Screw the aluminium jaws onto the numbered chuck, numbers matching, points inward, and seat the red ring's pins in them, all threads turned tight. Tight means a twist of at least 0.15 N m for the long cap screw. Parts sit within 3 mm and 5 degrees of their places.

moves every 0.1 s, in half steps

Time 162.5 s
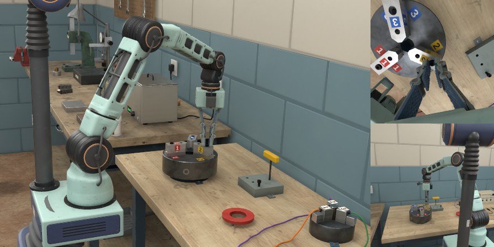C515 R522636685498600499600502494012e470539622

R498504504500612500500
R498502504500612500500
R498502504500614500500
R498502504500614500500
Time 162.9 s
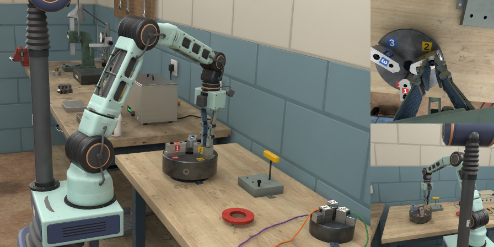C515 R522636685498600501561502420012e467539624

R498502504500610500500
R498502504500612500500
R498502504501612499500
R498502504501612499500
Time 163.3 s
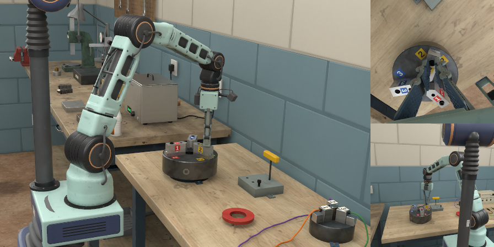C515 R522636685500600503481503402012e464538625

R498502504500612500500
R498502504501612501500
R498502504503614500500
R498502504500612500500
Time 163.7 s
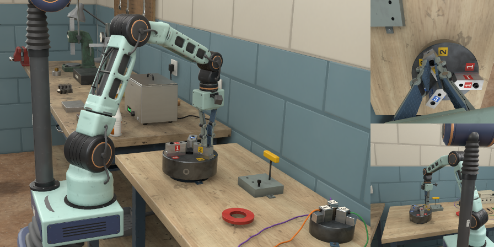C515 R522636685502600503414503449012e461537627

R498502504500612500500
R498502504500614500500
R498502504501606499500
R498500504501564499500
